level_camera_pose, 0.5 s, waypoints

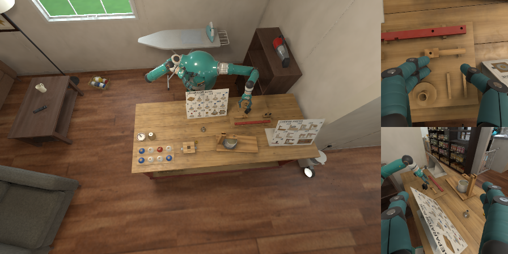R 43 1030 896, 86 29 -43, -44 -1 -90, 126, tips 0 -75 146, 12 74 147, -12 74 147. L 545 1330 842, 1 91 -41, -100 3 5, 54, tips 0 37 145, 12 -34 146, -12 -34 146. Base. Camera 2351, 1 91 42, 100 -1 0
R511758474586529457456499410126t500500500i500500500m500500500 L636832460501591459400503505054t500500500i500500500m500500500 B500500500

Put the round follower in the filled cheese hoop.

L651844484497593464401502514060t500502500i500496501m500497501
